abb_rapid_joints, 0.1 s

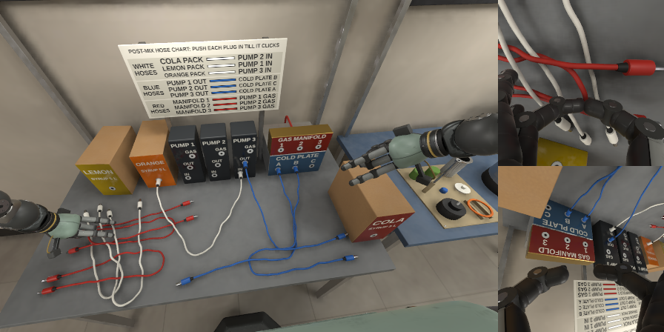R joints 95 99 -88 124 -55 9 -6, 491 -387 329, 54 38 -75, -57 82 0, 25, tips 0 -22 129, 23 102 130, 0 21 130, -23 101 131. L joints 84 70 -120 79 -42 10 17, 506 517 38, 18 -15 -97, -5 99 -16, 0, tips 0 12 131, 23 -78 145, 0 -3 133, -23 -78 145. Torso joints 818. Base. Camera 132 -10 742, 66 -9 -74, -13 -99 0
T_ROB_R: MoveAbsJ [94.8,98.8,-87.8,123.7,-55.0,9.1,-5.8], vmax, fine, tool0;
T_ROB_R: g_MoveTo 25.4;
T_ROB_R: Set_thumb [0.0,-22.3,128.8];
T_ROB_R: Set_index [23.0,101.6,130.1];
T_ROB_R: Set_middle [0.0,20.8,130.5];
T_ROB_R: Set_ring [-23.0,100.7,130.9];
T_ROB_L: MoveAbsJ [84.0,70.0,-119.9,79.4,-42.3,10.4,16.5], vmax, fine, tool0;
T_ROB_L: g_MoveTo 0.0;
T_ROB_L: Set_thumb [0.0,11.6,131.1];
T_ROB_L: Set_index [23.0,-78.2,145.1];
T_ROB_L: Set_middle [0.0,-3.0,132.6];
T_ROB_L: Set_ring [-23.0,-77.8,144.8];
Set_torso [817.5];
Set_base [0.0,0.0,0.0];

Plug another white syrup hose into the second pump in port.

T_ROB_R: MoveAbsJ [94.8,98.7,-87.9,123.6,-55.0,9.1,-5.9], vmax, fine, tool0;
T_ROB_R: Set_thumb [0.0,-22.1,128.8];
T_ROB_R: Set_index [23.0,103.3,128.5];
T_ROB_R: Set_middle [0.0,20.5,131.2];
T_ROB_R: Set_ring [-23.0,102.9,129.4];
T_ROB_L: MoveAbsJ [83.8,70.1,-119.9,74.3,-42.9,15.5,12.5], vmax, fine, tool0;
T_ROB_L: Set_thumb [0.0,-12.0,110.7];
T_ROB_L: Set_index [23.0,-77.7,145.4];
T_ROB_L: Set_middle [0.0,29.1,99.5];
T_ROB_L: Set_ring [-23.0,-78.5,144.4];
Set_base [0.0,-0.2,0.0];
